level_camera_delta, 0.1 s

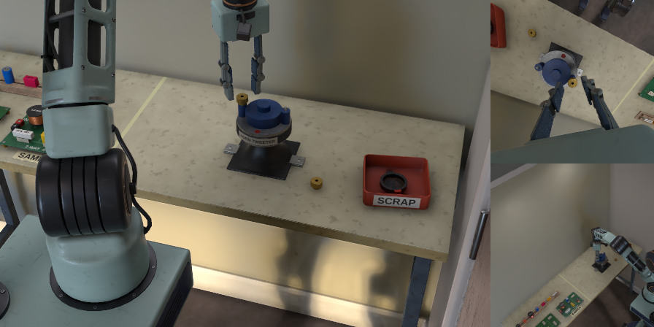R -24 769 1151, 0 100 1, -94 0 -35, 44. Base. Camera 944, -2 64 76, 100 2 0

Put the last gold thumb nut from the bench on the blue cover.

R518484487500468500501 B500500500
